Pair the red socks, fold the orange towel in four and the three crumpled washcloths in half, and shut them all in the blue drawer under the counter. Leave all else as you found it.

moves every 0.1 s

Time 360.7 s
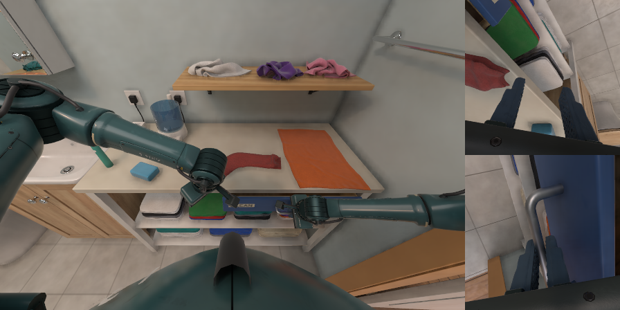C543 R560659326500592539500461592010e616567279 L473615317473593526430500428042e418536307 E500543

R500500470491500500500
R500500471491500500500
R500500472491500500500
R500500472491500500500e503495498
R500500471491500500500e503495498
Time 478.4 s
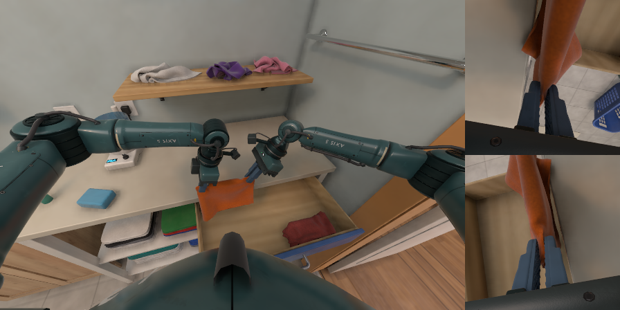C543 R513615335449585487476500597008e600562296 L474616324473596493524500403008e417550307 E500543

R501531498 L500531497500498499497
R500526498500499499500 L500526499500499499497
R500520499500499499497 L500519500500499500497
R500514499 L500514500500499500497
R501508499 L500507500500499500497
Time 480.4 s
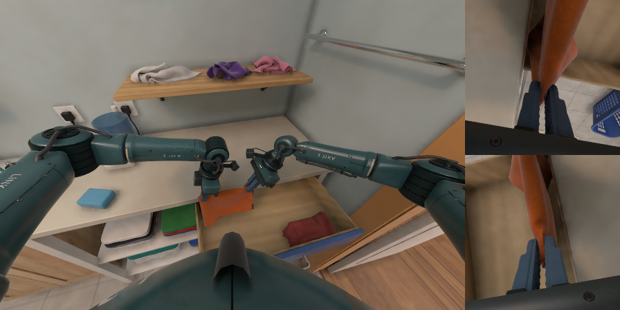C543 R513627334450586487475500597008e598568295 L474628324474596493525499403008e418557307 E500543

hold
hold
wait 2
R500500500500499501500 L500501500500499501500
R500500501499499503500 L500501500500499503500
R501501502499500505500 L500502501499499506497
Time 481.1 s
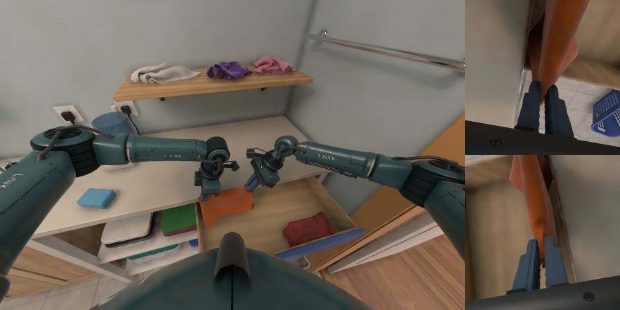C543 R513627334448585486474500597008e599568295 L474628324472596492525500403008e419557307 E500543

R501502502498500507500 L501502502498499508500
R501502502498500507500 L501502502498500508500
R500501502498500507500 L501502501498500508500
R500501501499500506500 L500502501499499507500
R500501501499500505500 L500501501499499506500
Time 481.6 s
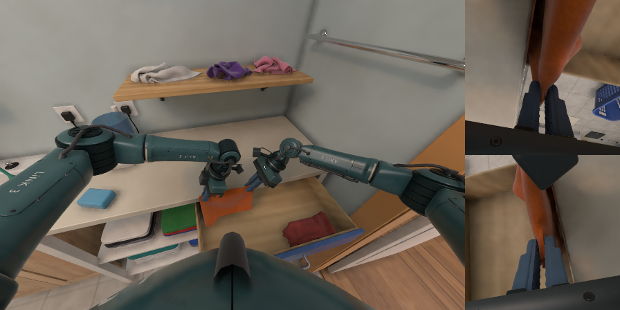C543 R514627335439577484475500597008e600572293 L474629325459591489526500403008e427558309 E500543

R500501500499499504500 L500501501499500505500
R500500501499499503500 L500501501499500503500
hold
hold
hold
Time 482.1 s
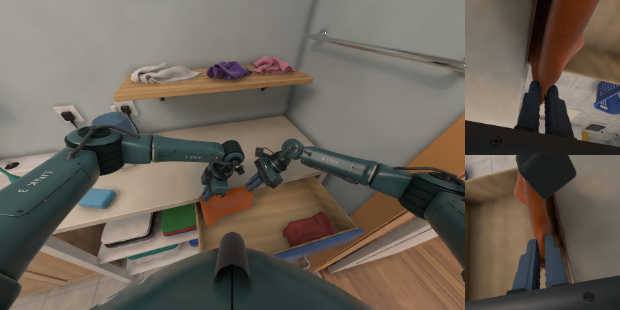C543 R514628336435574483475500597008e600573292 L474630325455589488525500403008e430558309 E500543

hold
hold
hold
hold
hold
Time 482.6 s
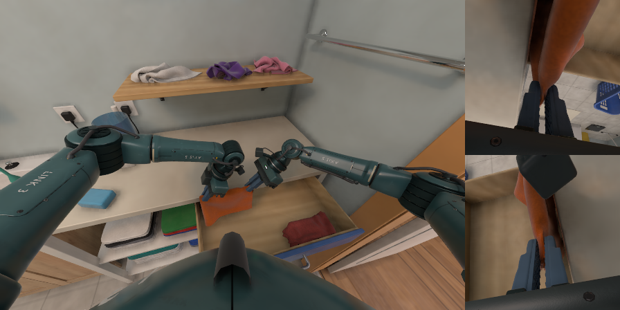C543 R514628336435574483475500597008e600573292 L474630325455589488525500403008e430558309 E500543

hold
hold
hold
hold
hold
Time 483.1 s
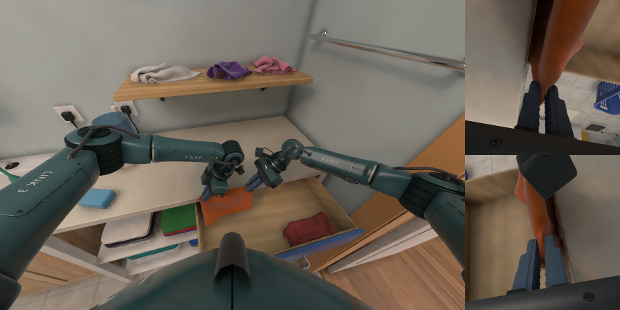C543 R514628336435574483475500597008e600573292 L474630325455589488525500403008e430558309 E500543

hold
R500501499503500501500 L500501499503499501500
R500502498506500501500 L501502498506499501500
R501502496509500502500 L501503497509500502497
R501502496511500502500 L501503497512500502497
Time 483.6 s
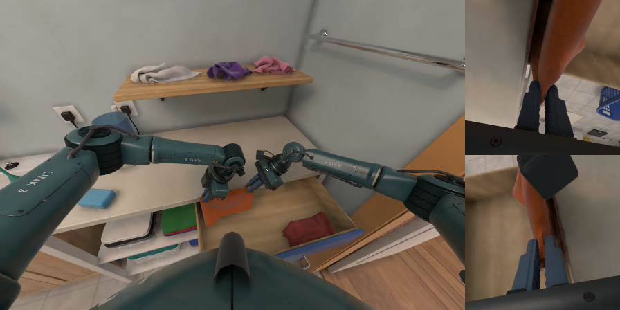C543 R514628335434575489475492597008e602574290 L474630324454589495526508404008e430558309 E500543

R501503496513500502500e513498490 L501503497513500502497
R501504496513500502500 L501503497513500502497
R502503497513501502500 L501503497513501502500
R502503496513501502500 L501503496513501502497e505498501
R501503496513500502500 L502503496513501502500e507499501
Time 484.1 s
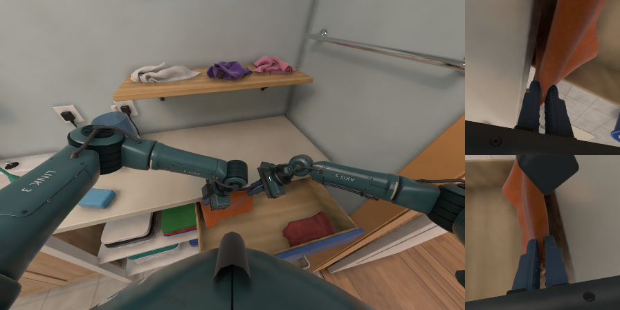C543 R514630333432573507477470592008e609573284 L475632323451586515524530408008e431557310 E500543

R501503496513500502500 L502503496513500502500e509500501
R501503496513500502500 L501502497513500503500
R501502496513501502497 L501502497513500503500
R501502496511501502500 L501502497511501502497
R501501497509500502500 L501502497509501501500
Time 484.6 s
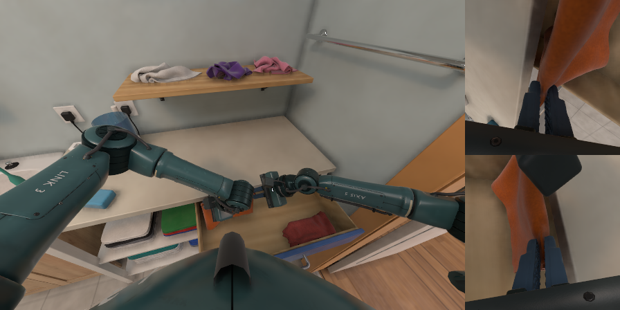C543 R515632331430567523479449584007e613574278 L475633321448578534522551417008e436558310 E500543

R500501497507500502500 L501501498507500501500
R500501498506500501500 L501501498506500501500e508497501
hold
hold
hold
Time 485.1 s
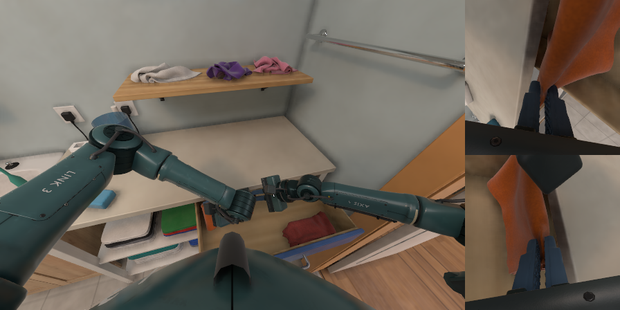C543 R515632330429564528479443579007e614575276 L476634320447575540521557421008e439558310 E500543

hold
R500499500
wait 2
R500500500
hold
R500500502 L499500502
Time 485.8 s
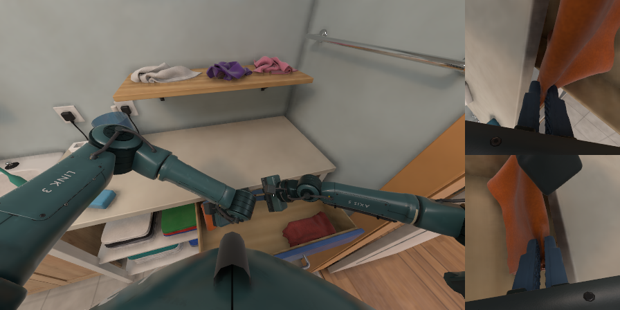C543 R515632330429565528479443579007e614575276 L476634320447575540521557421008e439558310 E500543

R499500506 L498500506
R497500511 L496500511
R496501516 L495500515
R496503517 L495502516
R497507513501501500500 L497507512
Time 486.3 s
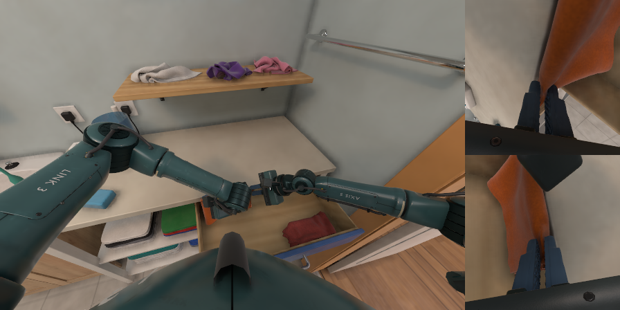C543 R513633336429564528479443579007e611576280 L474635326447575540521557421008e437557310 E500543

R498512507 L498513507
R500517501 L500517501
R501518497500500500500 L501517497
R502515492499500499500 L502515492499500500500
R503509488498500499500 L503509488498501499500
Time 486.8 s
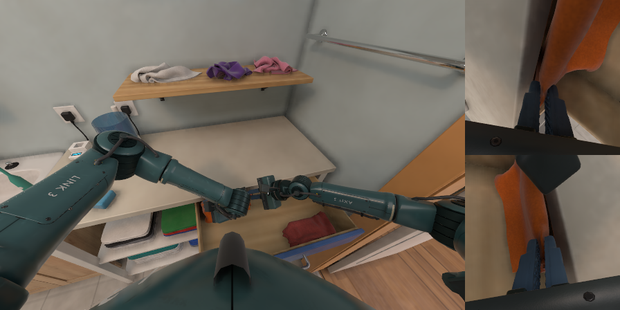C543 R514640336429565528479444580007e609580280 L474643325447575539521556420008e439562309 E500543

R505503484497501499500 L505503484498500499500
R505499481497501499500 L505499481497500499500
R506498480498500498500 L506498480497500499500
R505499480496500498500 L505499480496500499500
R505500480493500497500e507493496 L505500480494500498500
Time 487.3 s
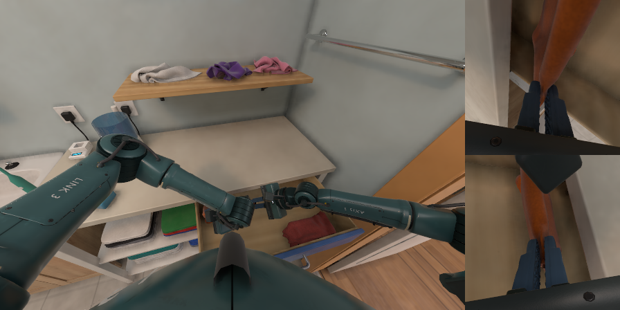C543 R516641326432569524479450584007e613578275 L477642315449579535522551417008e439563309 E500543

R505501479491501497500e505493499 L505501479491500498500
R506501479490501496500 L505502479490500497500
R506502480491500496500 L505502480490500497500
R505502482492500496500 L505502483491500497500
R503502485493500497500 L504502486493500498500
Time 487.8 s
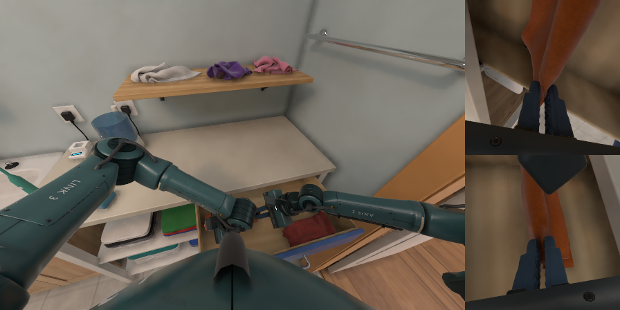C543 R519641316437576514477464590007e615575274 L479643305453586522524536410008e438565309 E500543

R502501490494500498500 L502502489494500498500
R502501493496500499500 L502501493
R501501497498500499500 L501501497498500499500
hold
L500500500499500500500
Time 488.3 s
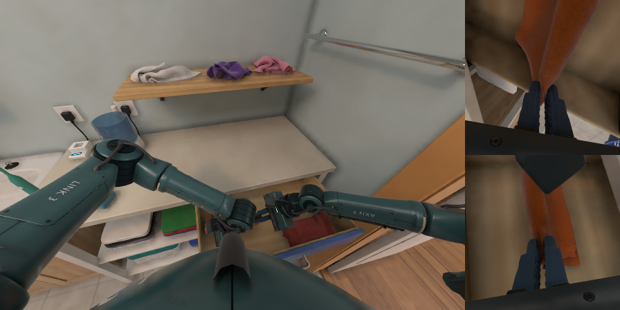C543 R520642313438578510476469592007e616575274 L480643303455587518524531408008e437566308 E500543

hold
L500500500
R500501498498500499500 L500502499498500499500
R501504496496500498500 L501505496496500499500
R502508493494500497500 L501508493494500498500
R502511491492500496500 L502511490491500497500
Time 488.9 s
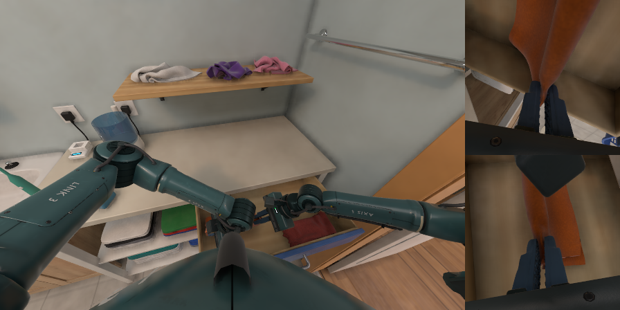C543 R520643312440580507475474593007e615575275 L480645301456589514524526407007e436567308 E500543

R503514489490500495500 L503514489490500496500
R503515490489501495500 L503515489489501496500
R502515490489501495500 L502515491489501495500
R502515491490500494500 L502515491489500495500
R502515492491500494500 L502515492490500495500
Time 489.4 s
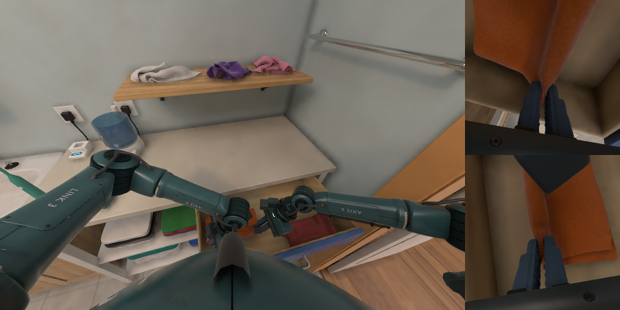C543 R521651307447585492475493597007e611578278 L482653296463593497525507403007e433572306 E500543

R502513493492500495500 L502513494491500496497
R502511494493500496500 L501511495493500497500
R501508496495500497497 L501508496495500498500
R501505498496500498500 L501505497496500498500
hold
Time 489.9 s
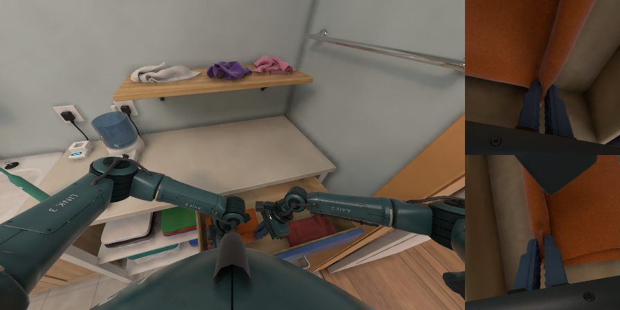C543 R522656304453586483475505597007e608580280 L482658294468594486525495403007e431575305 E500543

L500501500
R500500500
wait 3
R500500498500500500533 L500500498500500500533
R500500497 L501499497
R501498497 L501498496
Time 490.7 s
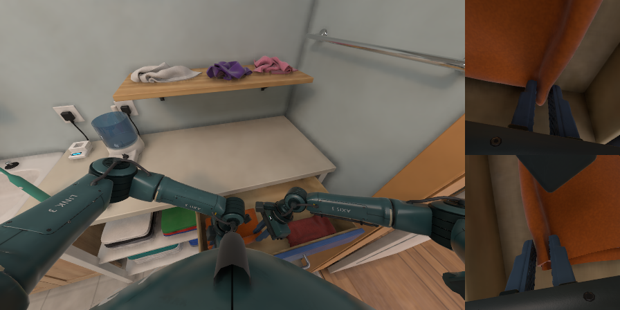C543 R522656303453586483475505597022e608580280 L483658293468594486525494403020e431576304 E500543

R501495497 L501495497
R501489498 L500489498
R501484500 L500484500
R502481504501500500500 L499480501501500498500
R504479507502500500500 L497477503503499497500
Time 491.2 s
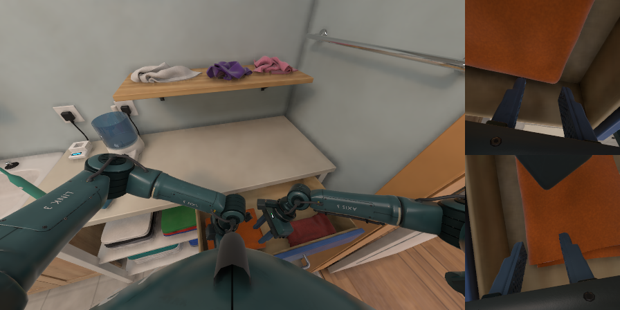C543 R523650303453587483475505597040e610577280 L483652292469594487525494403040e430572305 E500543

R508473510503500499500 L494471504505499495500
R510467514503500498500 L492465506506500493500
R513465517504500498500 L488463507506500491500
R514466518505500497500 L485464508507500490500
R515468519506500496500e508479500 L481467508507501489500
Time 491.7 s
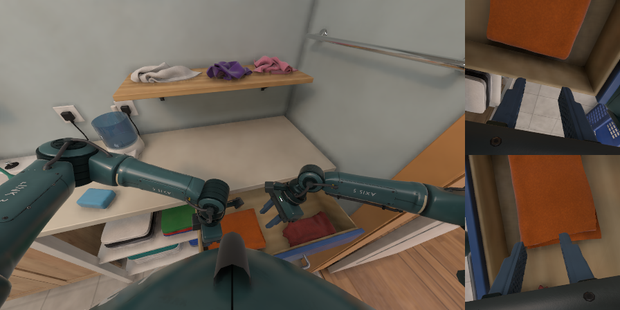C543 R528634310456589490475499597040e615569279 L478634296482598497525502403040e415561305 E500543

R516469520506500496500 L478468508507501489500
R516472520506500495500 L475471508507501490500
R516474519506500495500 L473472508507501490500
R516476519505500495500 L470475508507501490500
R517477519505501496500 L468477507507501490500e451484454
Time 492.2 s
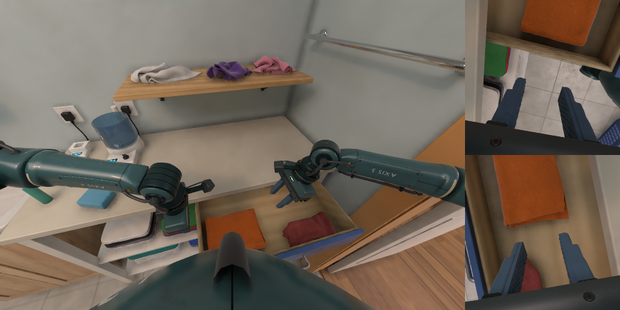C543 R537619320463593500475491596040e618560279 L464619300502599510524510404040e389551290 E500543

R517480519505501496500 L467480507506501491500e455487449
R516482518505500496500 L467482506506501491500e459489443
R514486516505500496500 L469486506505501492500
R512488514504500497500 L472489505505501494500
R510493510503500498500 L479493504503500495500
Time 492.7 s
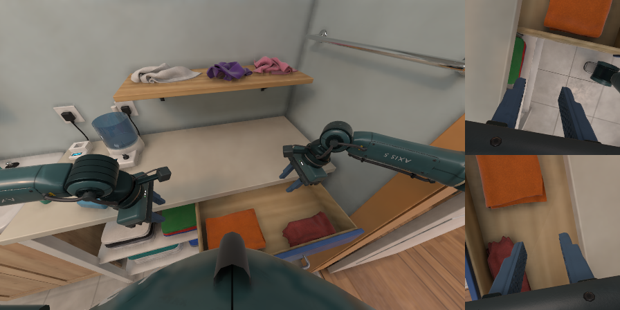C543 R545611329470595508475484595040e620556278 L448610303517596521525516404040e370547263 E500543

R507495508 L485495503502500497500
R504498504501501499500 L492497502501500499500
R501499502
R500500500
L500501500500500500500
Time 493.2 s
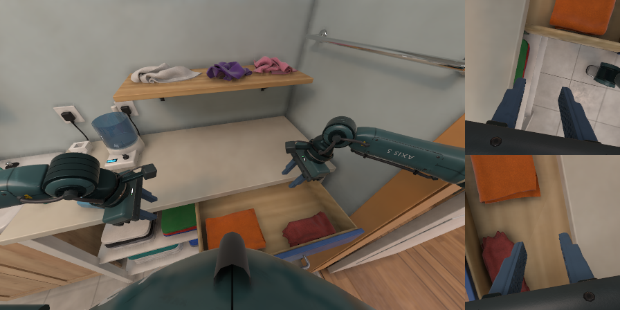C543 R546609331471595510475482595040e620555278 L444609304520595523525517405040e367546255 E500543

hold
B500500501
B500500511
B500500528
B500500544
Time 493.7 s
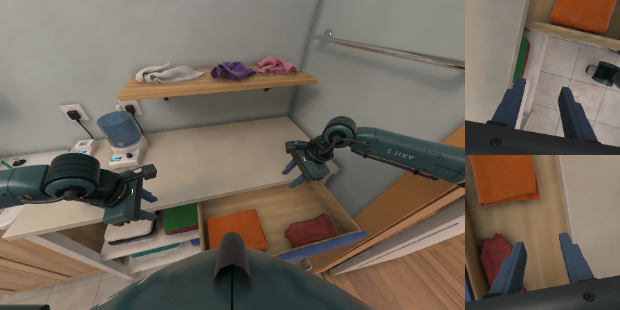C543 R546609331471595510475482595040e619555278 L444609304520595523525518405040e367546255 E500543

B500500549
B500500542
B500500525
hold
B500500501
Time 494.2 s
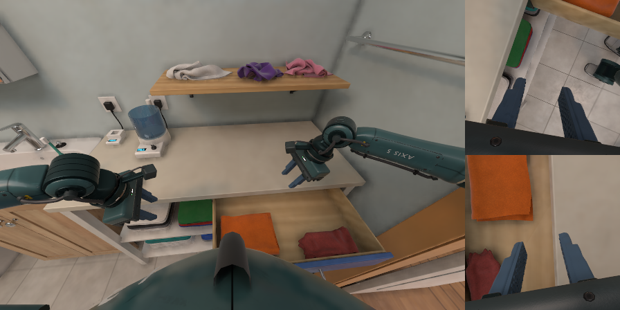C543 R547609331471595510475483595040e620555278 L444609304521595523525518405040e367546255 E500543

B500500502
B500500505
B500500507
B500500509
B500500510
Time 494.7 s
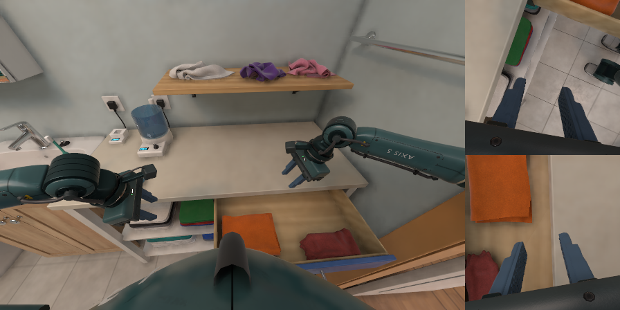C543 R546609331471595510475482595040e620555278 L444609304520595523525518405040e367546255 E500543

B500500511
B500500513
B500500515
B500500516
B500500516
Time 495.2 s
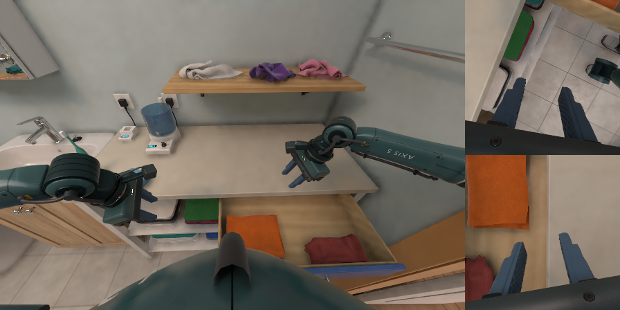C543 R547609331471595510475483595040e620555278 L444609304520595523525518405040e367546255 E500543

B500500516
B500500517
B500500518
B500500519
B500500518
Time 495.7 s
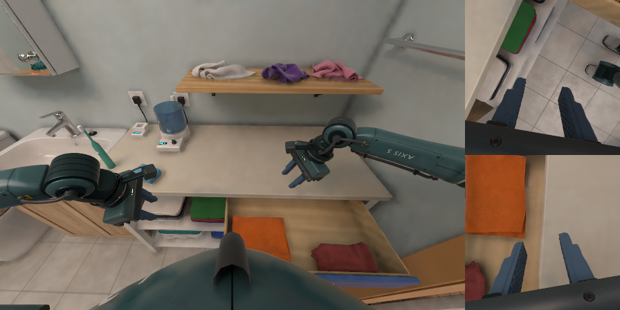C543 R546609331471595510475483595040e620555278 L444609304520595523525518405040e367546255 E500543

B500500518
B500500518
B500500518
B500500517
B500500516
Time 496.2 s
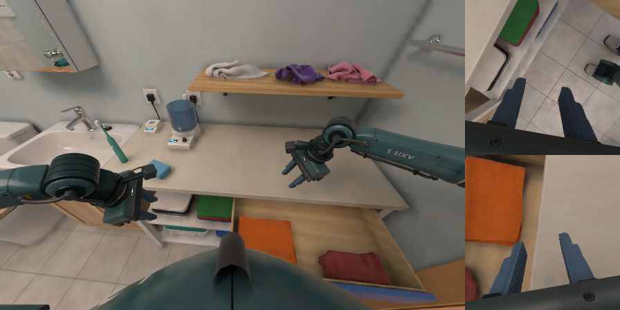C543 R547609331471595510475483595040e620555278 L444609304520595523525518405040e367546255 E500543

B500500515
B500500514
B500500512
B500500511
B500500510
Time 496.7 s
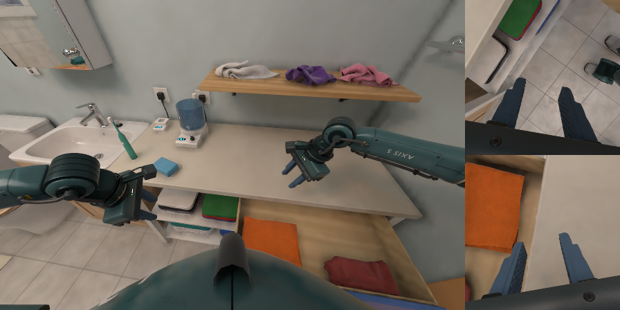C543 R546609331471595510475483595040e620555278 L444609304520595523525518405040e367546255 E500543

B500500509
B500500507
B500500505
B500500503
hold
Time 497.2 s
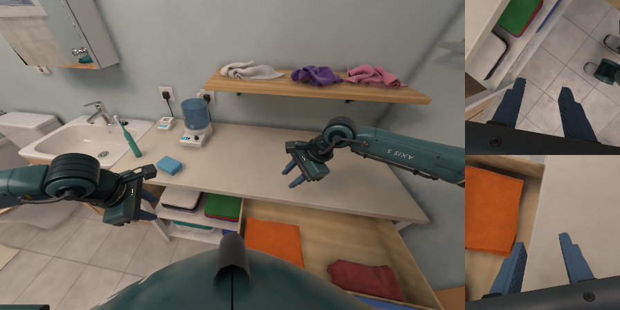C543 R546609331471595510475483595040e620555278 L444609304520595523525518405040e367546255 E500543

hold
B500500502
B500500503
B500500505
B500500505
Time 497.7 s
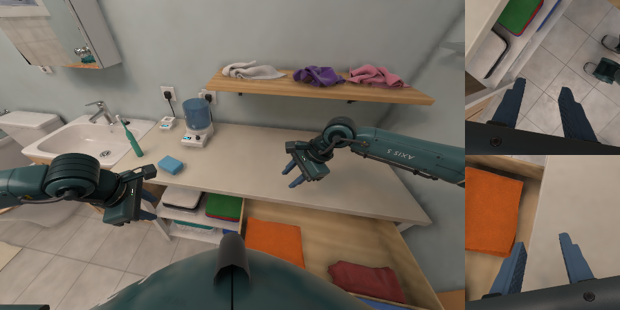C543 R546609331471595510475482595040e620555278 L444609304520595523525518405040e367546256 E500543

B500500507
B500500507
B500500508
B500500508
B500500509
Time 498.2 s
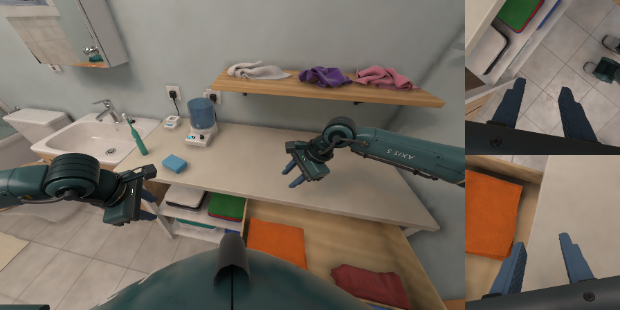C543 R546609331471595510475483595040e620555278 L444609304520595523525518405040e367546256 E500543

B500500509
B500500509
B500500508
B500500507
B500500506
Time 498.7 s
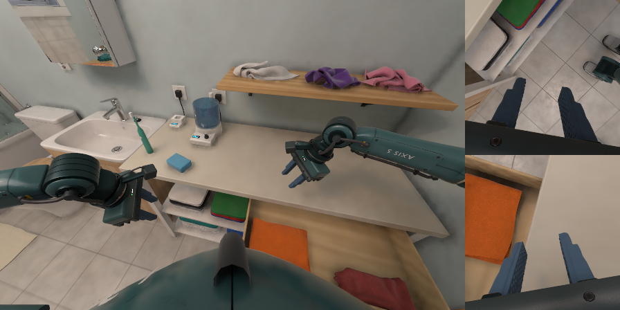C543 R546609331471595510475482595040e620555278 L444609304520595523525518405040e367546256 E500543

B500500505
B500500505
hold
B500500502
hold
hold
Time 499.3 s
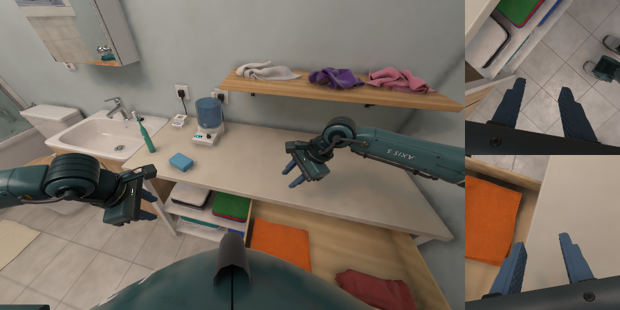C543 R546609331471595510475482595040e620555278 L444609304520595523525518405040e367546255 E500543

hold
R502495501501504500491
R505489501501509500500
R508482503502513500494
R509478504503516501500
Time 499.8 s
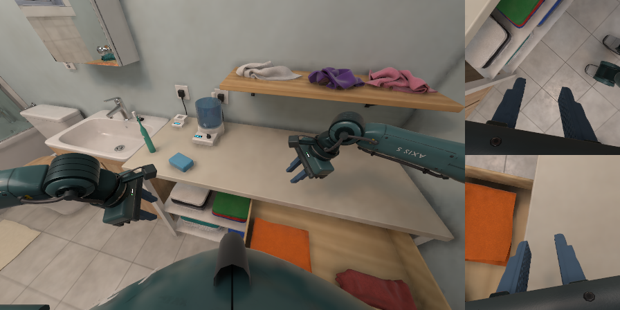C543 R549604332473595516489480597030e621554276 L444609304520595523525518405040e367546255 E500543

R511477504503518501500
R511478504502518500500
R511477506502517500500
R510477506503517500500
R510477507503518500500
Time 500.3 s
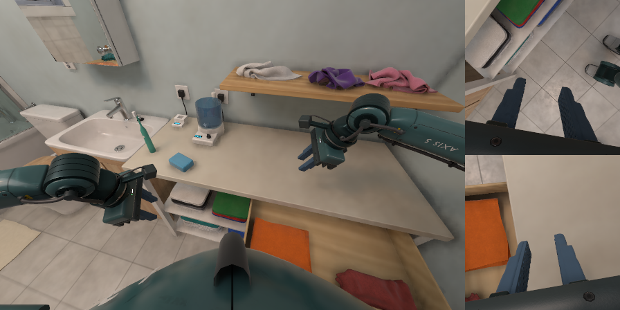C543 R554592334479593529521475595030e624550273 L444609304520595523525518405040e367546255 E500543

R511477507503518500500
R511477508503518501500
R511477508503518501500
R511477508502518500500
R510478508502517500500
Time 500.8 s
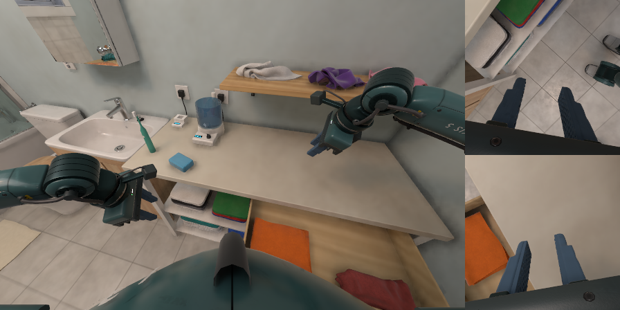C543 R560580338490591539550471581030e624546272 L444609304520595523525518405040e367546255 E500543

R510478509503517500500
R510478509503518500500
R510478509503518500500
R510477510503518500500e495487507
R510477510503518500500e494487508
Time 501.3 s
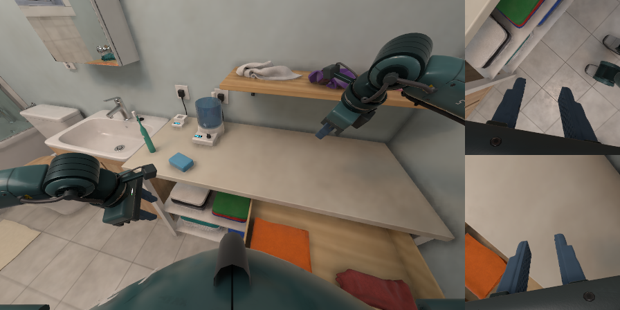C543 R566567343503589545574468559030e622541276 L444609304520595523525517405040e367546255 E500543

R509477509503517501500
R508477510504516504500
R508477511505516506500
R508477511506516507500
R507477511506515508500
